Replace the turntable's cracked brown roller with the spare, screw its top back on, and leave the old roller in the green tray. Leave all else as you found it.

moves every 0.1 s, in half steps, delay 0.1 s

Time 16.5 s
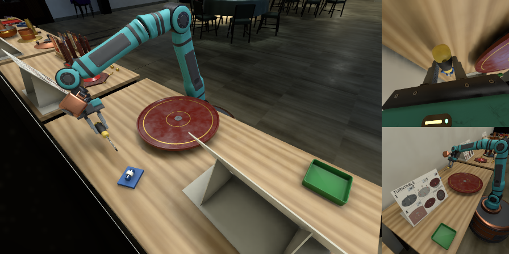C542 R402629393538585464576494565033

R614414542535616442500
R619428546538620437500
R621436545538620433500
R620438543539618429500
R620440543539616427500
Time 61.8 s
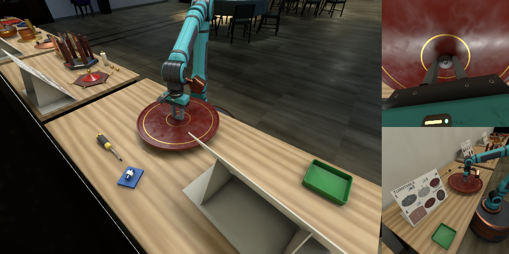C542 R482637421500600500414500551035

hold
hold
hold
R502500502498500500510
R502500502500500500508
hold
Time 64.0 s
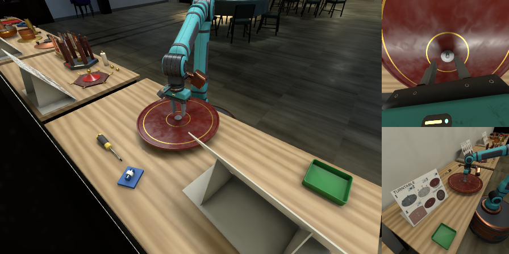C542 R484630420500600500414500551043

B491534500
B490541500
R502498500 B489548500
B487554501
B486559501
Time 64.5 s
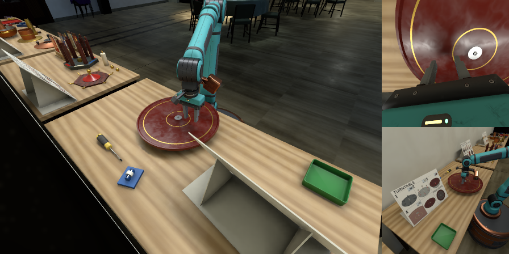C542 R500630407500600500414500551043

B485564500
B484568500
B483571500
B483573501
B483574501
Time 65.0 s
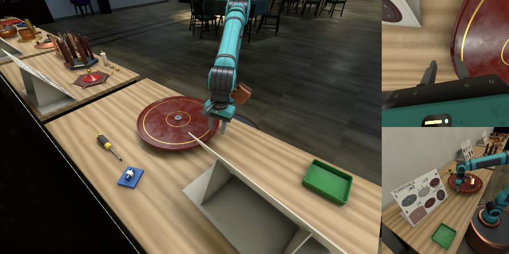C542 R528630387500600500414500550043

B482575500
B482575500
B482573500
B483571501
B484568501
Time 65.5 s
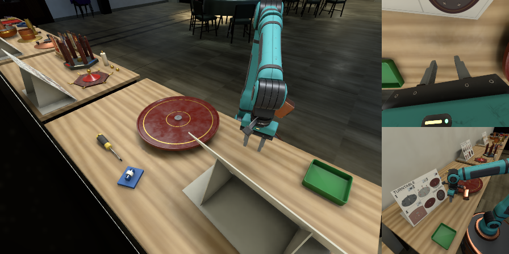C542 R559630364500600500414500550043

B485565500
B486560500
B487555500
B488549501
B490542500
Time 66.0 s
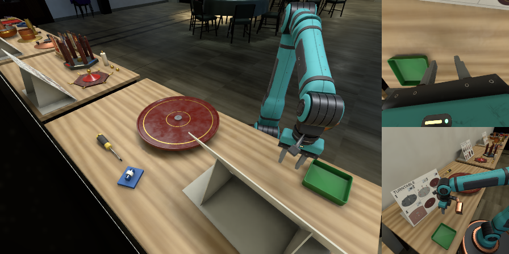C542 R584630345500600500414500550043

B492535500
B494528500
B495520500
B497512500
hold
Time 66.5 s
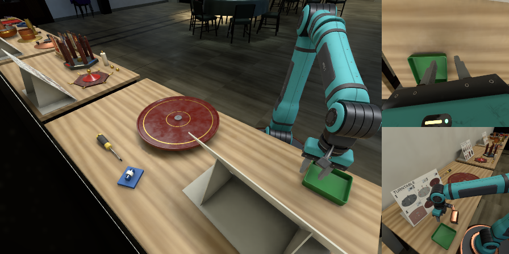C542 R597630335500600500413500550043

hold
hold
hold
R500496512500512498500
R498494525497528494500
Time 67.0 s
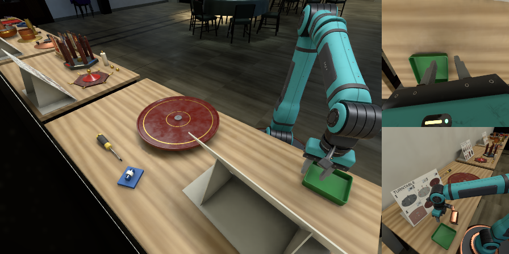C542 R597630335500600500414500550043

R492488548496556490500
R487484569493582485500
R483480586495604479500
R481480594494618477505
R479482599496626472500
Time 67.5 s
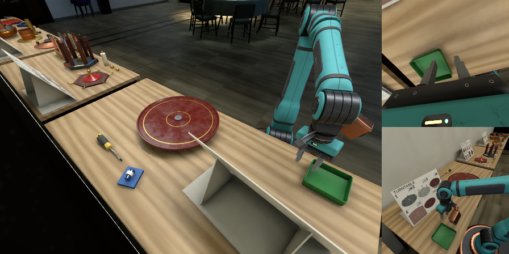C542 R595628346508600495444508583044

R477482597498630472500
R475484595499632470500
R473484594499636468500
R472486592499638466500
R472486590498638464500
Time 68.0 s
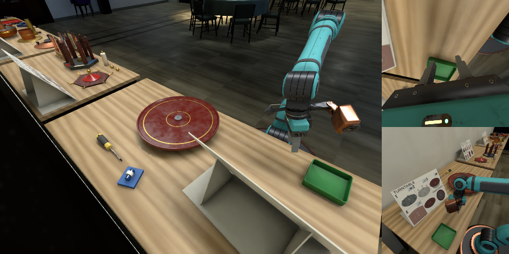C542 R591625364519596481530513595048

R471488584498636462500
R468490578498632462500
R467492574498626462500
R467494570498622462500
R466494566496618460500
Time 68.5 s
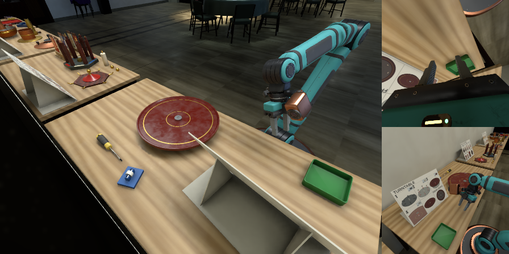C542 R585623380518591462593496535048

R466496564494616461500
R466496562492612461500
R465498560492610461500
R463498559489606459500
R461498557487604458500
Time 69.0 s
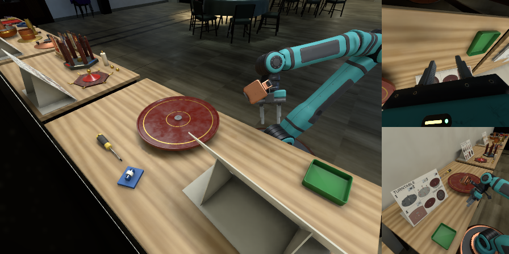C542 R579622392507584447588469463048

R461500557485602458500
R461500557483602456500
R461502557480600455500
R459502557478600453500
R457502560474598450500
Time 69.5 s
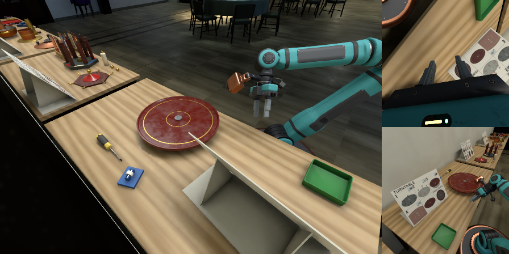C542 R572622403491577437534443425048

R453504562469598448500
R450504565464600443500
R448504567458602440500
R444506570451602435500
R443508572444602432500
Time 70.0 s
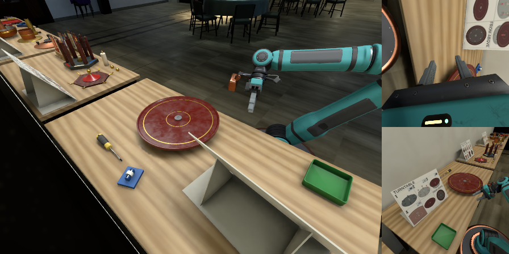C542 R563623414473568432462428443048

R441510574438596429500
R439510575433592426500
R439510573429584424500
R439512571425578425500
R438514569423572425500
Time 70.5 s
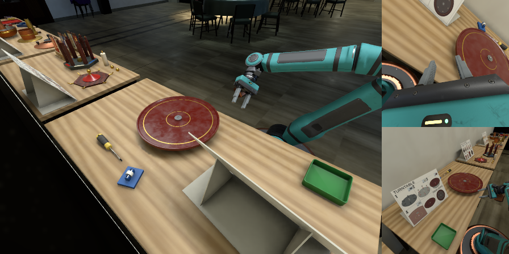C542 R552624428457554428415449513048

R438514569421566426500
R436516569417560424500
R436516567415556425500
R436518565413550425500
R435518563413546425500
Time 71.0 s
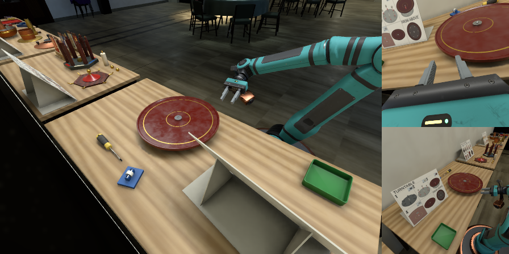C542 R540627441447537423422514561048

R435520563413540425500
R435522561411536425500
R435524561411532425500
R433524560411530425500
R434526555414526429500
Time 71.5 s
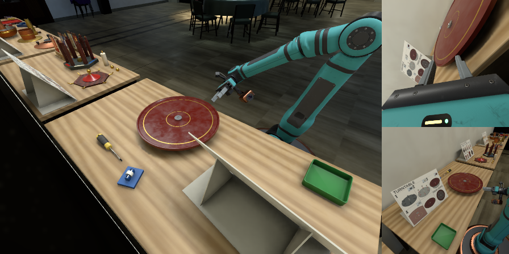C542 R528632452440518422462579548048

R437524551418522434500
R452520540435516450500
R466512528454510465500
R482506515472506480500
R491502508
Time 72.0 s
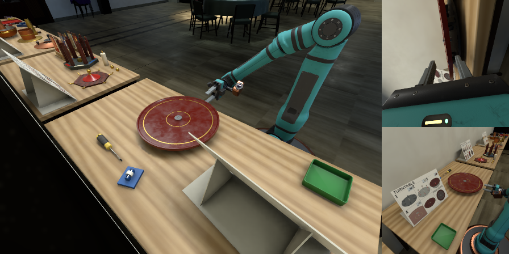C542 R517636461435506424500600508048

hold
R500498502498500498500
hold
hold
hold
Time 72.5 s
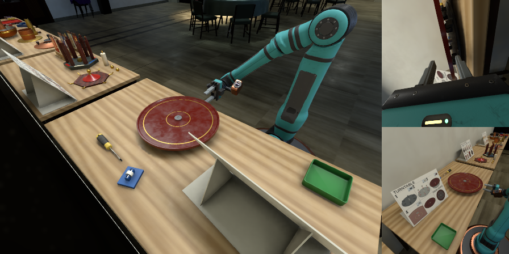C542 R516636462435504424503600503048

hold
hold
hold
hold
R504498497
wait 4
R499498492
R491498483
R476498467
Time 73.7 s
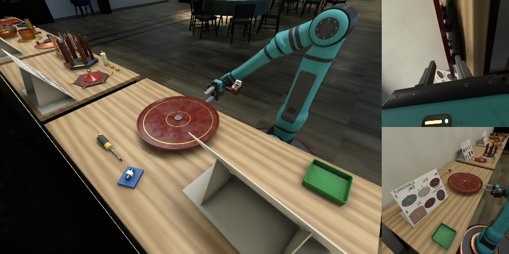C542 R516636461435504424503600503048

R464498453
R454498443
R452498439
R459498448
R469498460
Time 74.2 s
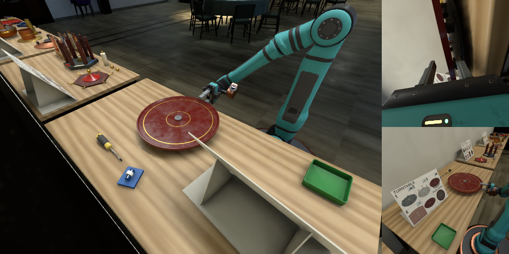C542 R508637452435504424503600503048

hold
R492496489
hold
R502496498500500502460
R502498500500500502460
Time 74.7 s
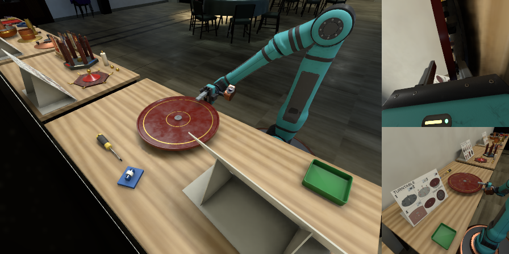C542 R505636448435504424503600503048

R502498500500500500461
hold
hold
hold
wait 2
R502496500498500500500
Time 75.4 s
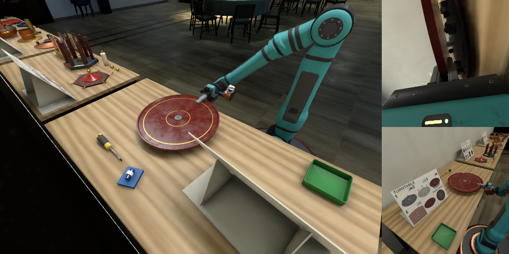C542 R505637448435504424503600503012

R502494500
R502490500496500503500
R504486499
R504484499495500505500
R504480499493500507500
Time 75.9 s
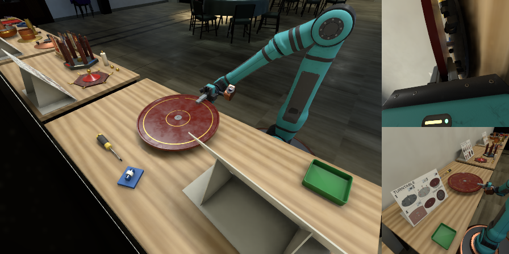C542 R505636448435505424503600504012

R502472500491500508500
R502462500489500510500
R502452500
R504446499491500508500
R504448499491500508500
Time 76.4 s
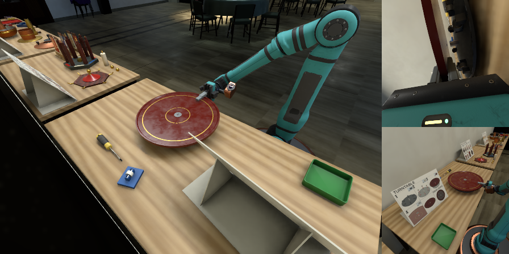C542 R505631448435503424502600502012

R502458500489500510500
R502470500
hold
hold
R502490500491500508500
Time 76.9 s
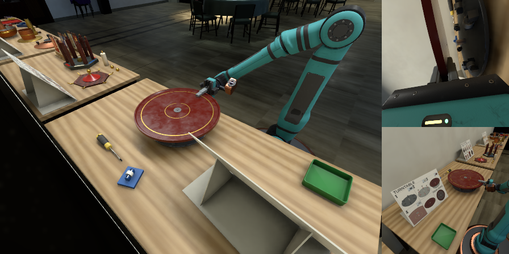C542 R505626448435501424500600501012

hold
hold
hold
hold
R504492499491500508500
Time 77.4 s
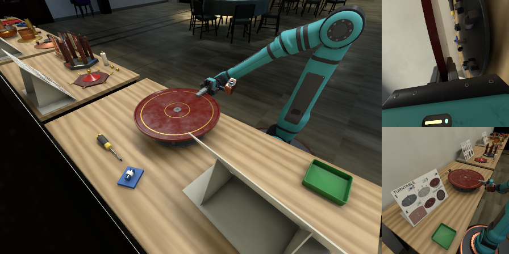C542 R505626448435500424500600500012

hold
hold
hold
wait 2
R502490498
hold
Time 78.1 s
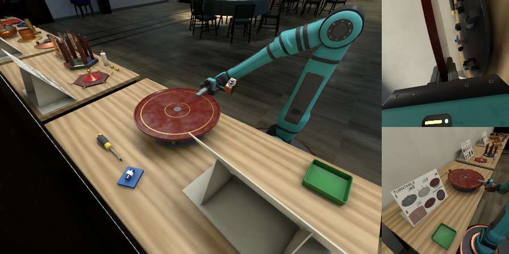C542 R505626448435499424499600499012

hold
R502490500
hold
hold
R494494513
R484496527493502505500
